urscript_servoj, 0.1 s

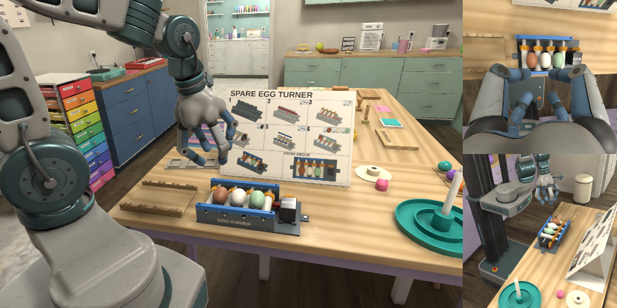R joints -63 99 -12 128 -1 50 97, 396 -34 212, 21 -14 -97, -66 -75 -3, 52, tips 0 -36 157, 35 0 157, 0 36 158, -36 0 157. Torso joints 581. Base. Camera -148 -249 493, 85 27 -44, 28 -96 -4
servoj([-1.1065, 1.7269, -0.2080, 2.2295, -0.0125, 0.8660, 1.6878])
rq_move(172)
set_thumb([0.000, -0.036, 0.157])
set_index([0.035, 0.000, 0.157])
set_middle([0.000, 0.036, 0.158])
set_ring([-0.036, 0.000, 0.157])
set_torso([0.581])
set_base([0.000, 0.000, 0.0000])

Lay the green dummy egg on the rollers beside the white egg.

servoj([-1.1164, 1.7195, -0.2224, 2.2257, -0.0061, 0.8899, 1.6997])
set_thumb([0.000, -0.035, 0.157])
set_ring([-0.035, 0.000, 0.157])
set_base([0.000, 0.000, -0.0003])
